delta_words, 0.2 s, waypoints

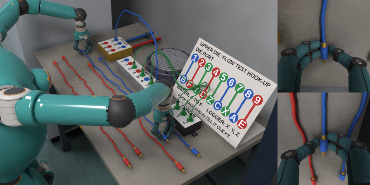R 101 953 870, 5 100 -5, 83 -1 55, 13, tips 0 -16 146, 12 15 146, -12 14 147. L -321 953 1514, -4 100 6, -84 0 -54, 13, tips 0 16 146, 12 -14 146, -12 -13 147. Base. Camera 1830, 0 64 77, 100 0 0

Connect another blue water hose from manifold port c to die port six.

R down 4 tipaway 0 close 1t500499500i500496500m500500499 L right 1 down 7 tipaway 0 close 2t500500499i500504500m500500499 B500500500
